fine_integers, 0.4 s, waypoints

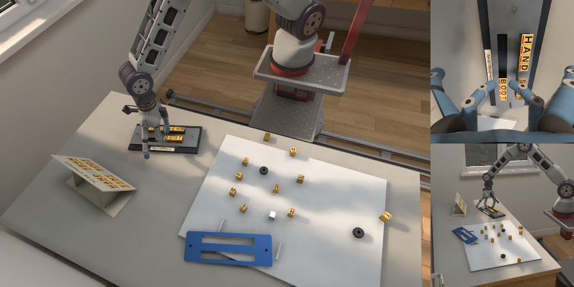R 783 -338 57, 0 1 -100, -96 -29 -1, 126, tips 18 -98 131, 18 104 128, -18 19 147, -18 -19 147. Camera 1184 109 758, -50 -29 -82, -39 92 -8
78298,-33758,5679,-25133,18713,26,12610,1842,-9826,13057,1842,10355,12796,-1842,1927,14683,-1842,-1920,14709

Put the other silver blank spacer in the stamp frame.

80773,-27662,8343,-28217,13640,23,12610,1842,-9826,13057,1842,10354,12857,-1842,1941,14678,-1842,-1934,14704
